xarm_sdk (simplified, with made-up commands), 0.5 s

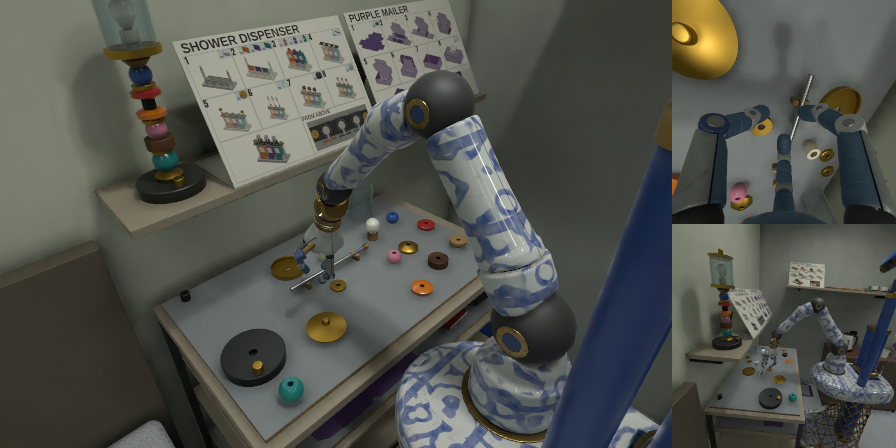R 559 10 86, 23 8 -97, 94 -29 20, 38, tips 0 -27 146, 23 14 146, -23 14 147. Base. Camera -98 485 734, 65 -54 -54, -66 -75 -5
arm.set_servo_cartesian([558.9, 9.6, 85.8, 168.3, -8.0, 74.5])
arm.set_gripper_position(229)
arm.move_thumb(0.0, -27.4, 146.3)
arm.move_index(23.2, 13.6, 146.3)
arm.move_middle(-23.4, 13.6, 146.8)
base.move(0.0, 0.0, 0.0)

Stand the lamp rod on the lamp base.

arm.set_servo_cartesian([599.2, -76.7, 69.6, 169.9, 0.3, 89.8])
arm.set_gripper_position(230)
arm.move_index(23.3, 13.7, 146.2)
arm.move_middle(-23.9, 13.5, 146.7)
base.move(0.1, -0.1, 0.0)
